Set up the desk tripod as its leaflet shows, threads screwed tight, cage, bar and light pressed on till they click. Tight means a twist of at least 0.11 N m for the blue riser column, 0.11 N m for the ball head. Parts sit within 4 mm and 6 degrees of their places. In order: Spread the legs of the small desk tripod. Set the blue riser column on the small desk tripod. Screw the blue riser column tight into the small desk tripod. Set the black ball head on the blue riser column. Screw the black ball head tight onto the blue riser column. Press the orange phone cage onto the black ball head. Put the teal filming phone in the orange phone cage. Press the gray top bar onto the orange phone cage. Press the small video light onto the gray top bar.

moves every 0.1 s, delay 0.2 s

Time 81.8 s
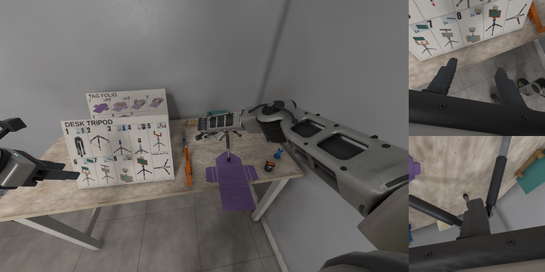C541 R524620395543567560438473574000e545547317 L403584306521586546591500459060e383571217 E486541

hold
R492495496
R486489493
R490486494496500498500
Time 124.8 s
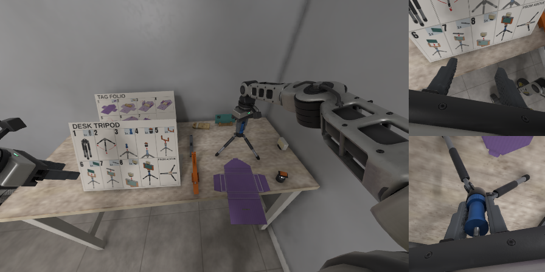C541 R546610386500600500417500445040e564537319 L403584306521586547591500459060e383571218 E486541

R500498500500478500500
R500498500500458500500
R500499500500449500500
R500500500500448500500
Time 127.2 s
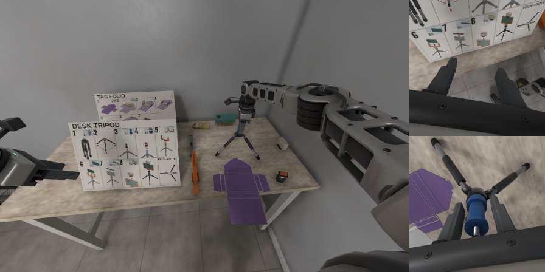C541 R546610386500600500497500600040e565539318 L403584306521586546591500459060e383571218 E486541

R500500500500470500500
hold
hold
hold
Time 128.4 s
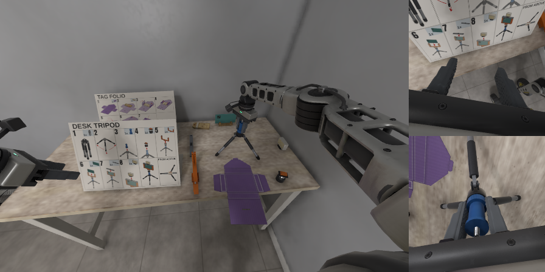C541 R546610386500600500473500596027e565540318 L403584306521586547591500459060e383571217 E486541

R500504500500552500500
R500505500500552500500e499499500
R500505500500552500500
R500506500500552500500
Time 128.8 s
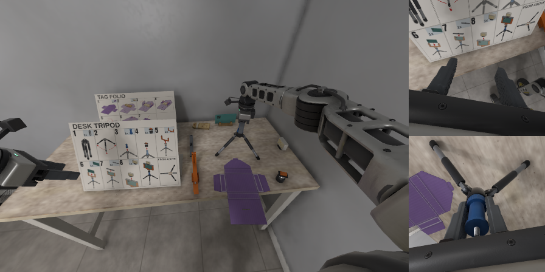C541 R546610386500600500540500592027e565540319 L403584306521586547591500459060e383571218 E486541

R500506500500552500500
R500506500500551500500
R500506500499551500500
R500506500499552500500e495500500
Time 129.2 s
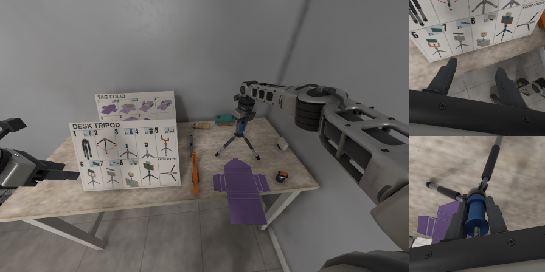C541 R546610386500600501593500538027e565540319 L403584306521586547591500459060e383571218 E486541

R500506500500552500500
R500506500500552500500
R500506500500552500500
R500506500500551500500
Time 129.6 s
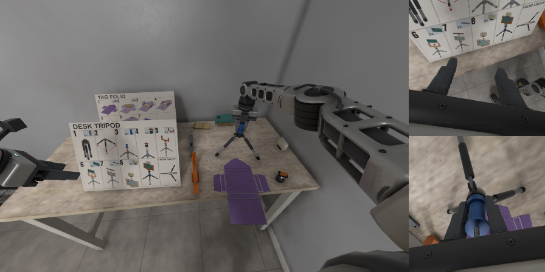C541 R546610386500600500592500461027e564539319 L403584306521586547591500459060e383572218 E486541

R500506500500551500500
R500506500500552500500e498498501
R500506500500552500500
R500506500500552500500
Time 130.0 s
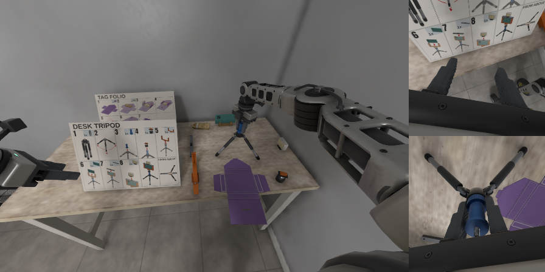C541 R546610386500600500538500408027e564539319 L403584306521586547591500459060e383572218 E486541

R500506500500552501500
R500506500500552501500
R501505500499541500500
R501504500499521500500
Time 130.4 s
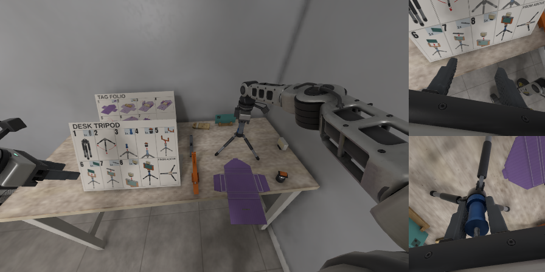C541 R545610386499600501464500407029e564538319 L403584306521586547591500459060e383571218 E486541

R501504500
R501504500500502500492
hold
hold
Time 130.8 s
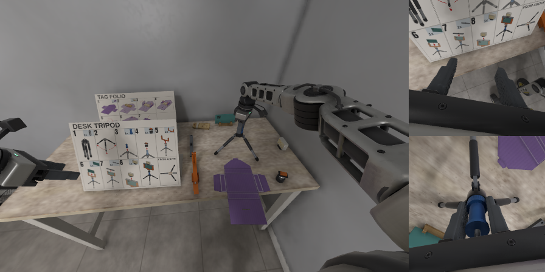C541 R546611386499600500447500415029e564539319 L403584306521586547591500459060e383571218 E486541

hold
hold
R500501501500500500500
hold
hold
hold
R500500500
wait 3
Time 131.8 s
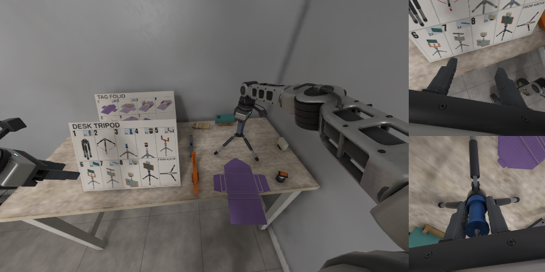C541 R545611386499600500447500415029e564539318 L403584306521586546591500459060e383571217 E486541

R500500500500500500521
hold
hold
hold
hold
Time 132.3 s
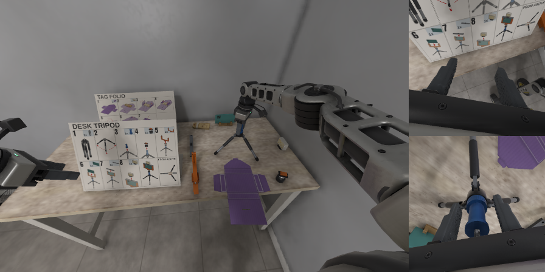C541 R545611386499600500447500415050e564539318 L403584306521586547591500459060e383571217 E486541

hold
R501489500
R501477499
R501465499
R501458499499500499508
R506456499499499498500
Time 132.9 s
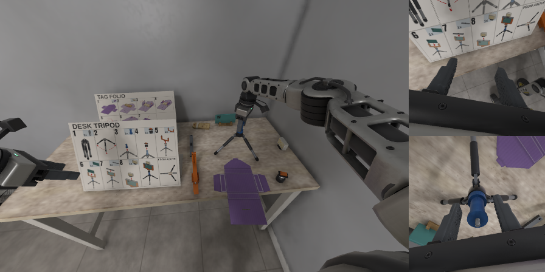C541 R546602386499600500447500415050e567533318 L403584306521586546591500459060e383571217 E486541

R512462496498497497500
R524484487496495495500e516485495
R535509478495493492500
R536523471495492492500
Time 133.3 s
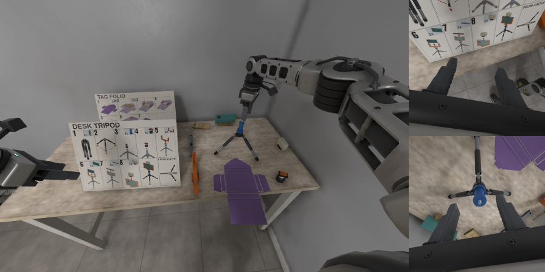C541 R552587384504600497451500413058e572525317 L403584306521586547591500459060e384571217 E486541

R532526467496493492500
R527527464497494492500
R524527463497494493500
R522527462497494494500e526501485
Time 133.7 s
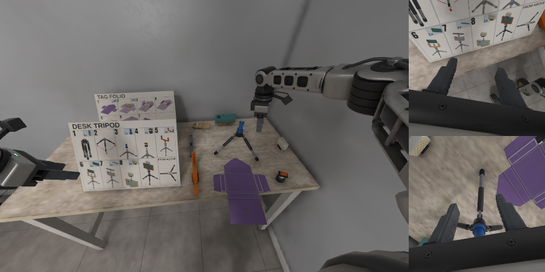C541 R567599368519598493461500408058e588525311 L403584306521586546591500459060e383571217 E486541

R521527462497495494500
R519528461497496495500
R518529462498497496500e523515484
R517531464498497496500e521517484
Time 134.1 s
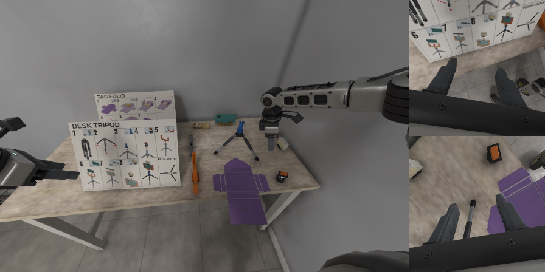C541 R575610353527596491468500405058e599527305 L403584306521586546591500459060e383571218 E486541

R516532469499497497500e515518486
R513528479499498497500e510515490
R509521488e502510498
R504512495e499504501
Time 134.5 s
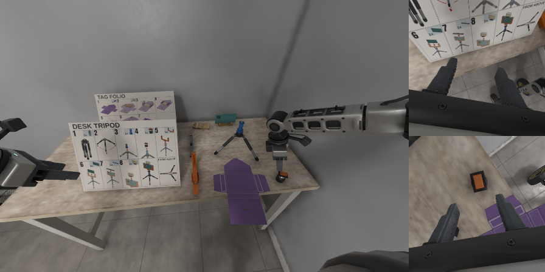C541 R582623340532594491472500404058e606535299 L403584306521586547591500459060e383571217 E486541

R501504499500499500500e499501501
hold
hold
R505511500
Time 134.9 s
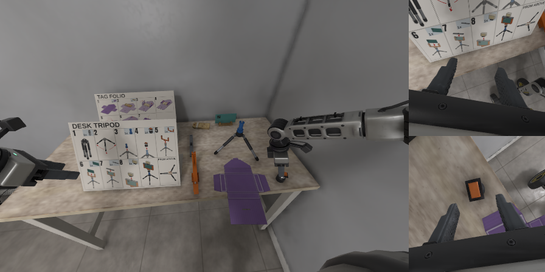C541 R583626339533594490472500404058e606535299 L403584306521586547591500459060e383571217 E486541

R509522499
R511529497
R510530497
R509525498
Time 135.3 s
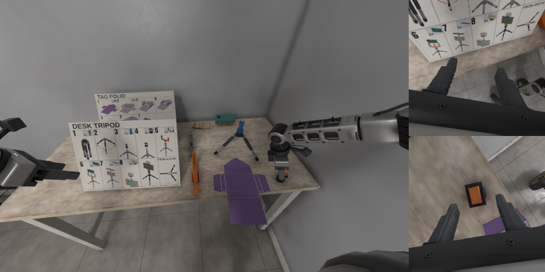C541 R587636338533594490472500404058e605539299 L403584306521586546591500459060e383571217 E486541

R506518498e499513499
R503509499e501509497
hold
hold
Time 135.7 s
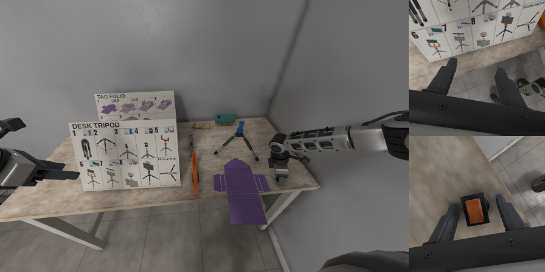C541 R589643337533594490472500404058e604544299 L403584306521586546591500459060e383571217 E486541

hold
R500500500500501500474
hold
hold
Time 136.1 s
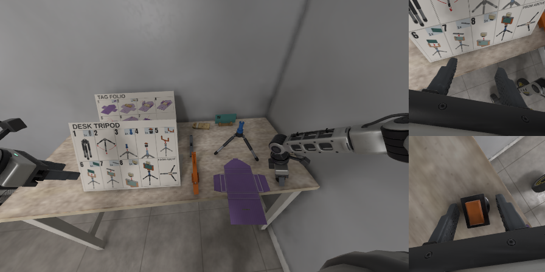C541 R590643337533594490472500404037e604544299 L403585306521586546591500459060e383571217 E486541

R499500500500500500494
hold
hold
R500500500
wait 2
R500487500500499500500
R499473503
R494463512500497500500
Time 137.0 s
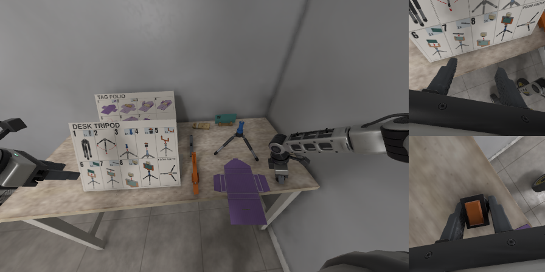C541 R589642337533594490472500404036e605543298 L403585306521586546591500459060e383571217 E486541

R489459522500495500500
R484460531500494499500
R480464536500493499500e481489519
R477466538500492500500e476488522
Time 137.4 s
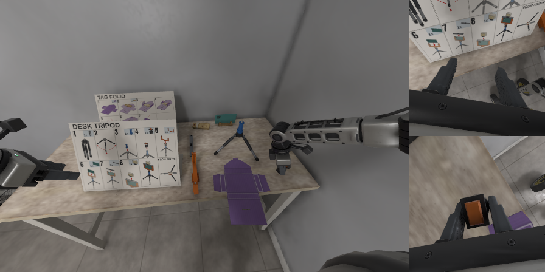C541 R586626344533594492477500403036e605538299 L403584306521586546591500459060e383571217 E486541

R477467538500491500500
R476467537500490500500
R474467536500489500500
R472467535500489500500
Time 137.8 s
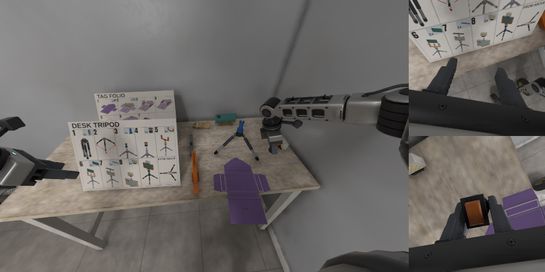C541 R576610360534594496490500401036e594532308 L403584306521586546591500459060e383571218 E486541

R471467534500488500500
R470466532501487500500
R468467530501487500500e463486513
R464469527500486500500
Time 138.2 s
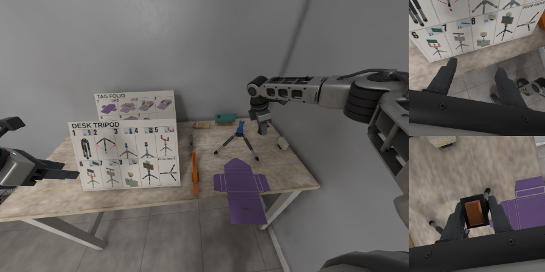C541 R563596376534594502508499400036e580528315 L403584306521586546591500459060e383571218 E486541

R463475522500486499500
R473494513500489499500
R486511505501493500500
R496513501
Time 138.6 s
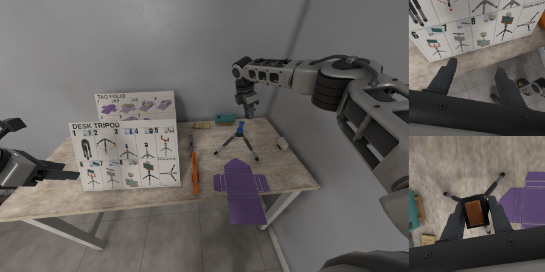C541 R548584386533594509528499404036e564526319 L403584306521586546591500459060e384571217 E486541

R499506500
hold
hold
R500505500499499500500
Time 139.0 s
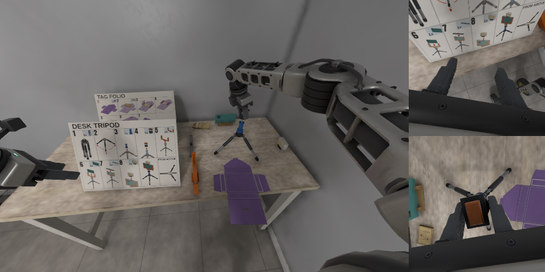C541 R546588387533594511532500405036e564528319 L403584306521586546591500459060e383571217 E486541

R500511500
R499513500
R499512500
R500507500
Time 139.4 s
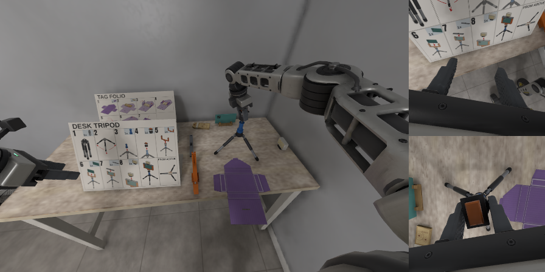C541 R546592387533594510532499405036e563530319 L403584306521586546591500459060e383571217 E486541

hold
hold
R500501500500500500521
hold
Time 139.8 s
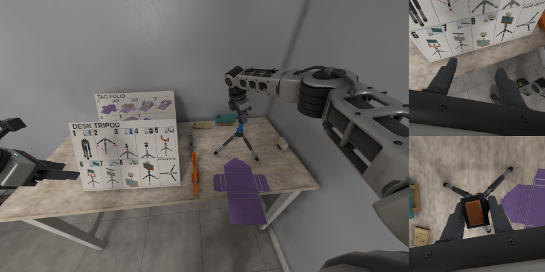C541 R546594387533594510532499405036e563531319 L403584306521586547591500459060e383571218 E486541

R500501500
hold
R500500500499500502500
R500500500498500506500
